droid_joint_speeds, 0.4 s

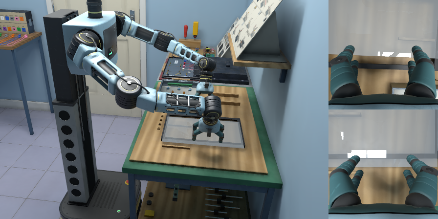R joints 61 35 -62 51 95 -79 5, 586 -234 77, -1 50 -87, 100 1 0, 94, tips 19 -55 131, 19 55 131, -19 55 131, -19 -55 131. L joints 67 15 -78 59 -89 65 -141, 563 -12 81, -1 -49 -87, -100 -4 3, 112, tips 19 66 131, 19 -66 131, -19 -66 131, -19 67 131. Torso joints 735. Base. Camera 536 -1331 777, -11 87 -47, 99 13 2

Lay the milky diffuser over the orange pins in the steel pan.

[0.00, 0.00, 0.00, -0.01, 0.00, 0.00, 0.00, 0.15, 0.000, 0.000, 0.000, 0.000, 0.000, 0.000, 0.000, 0.000, 0.000, 0.000, 0.000, 0.000, 0.00, -0.02, 0.00, -0.03, 0.01, 0.00, -0.03, 0.00, 0.000, 0.000, 0.000, 0.000, 0.000, 0.000, 0.000, 0.000, 0.000, 0.000, 0.000, 0.000, 0.000, 0.000, 0.000, 0.000]
